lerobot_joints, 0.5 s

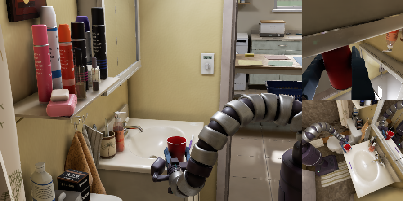R joints 15 28 -30 18 -68 33 159, 623 -171 59, 34 -93 9, 94 35 0, 77. Torso joints 189. Camera 341 1406 800, 21 -93 -29, -98 -22 -2
{"j1.pos": 14.9, "j2.pos": 28.1, "j3.pos": -29.6, "j4.pos": 18.0, "j5.pos": -67.9, "j6.pos": 33.0, "j7.pos": 158.7, "grip.pos": 67, "t1.pos": 188.8}

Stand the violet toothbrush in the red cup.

{"j1.pos": 14.9, "j2.pos": 28.1, "j3.pos": -29.6, "j4.pos": 18.0, "j5.pos": -67.9, "j6.pos": 33.0, "j7.pos": 158.7, "grip.pos": 80, "t1.pos": 188.8}
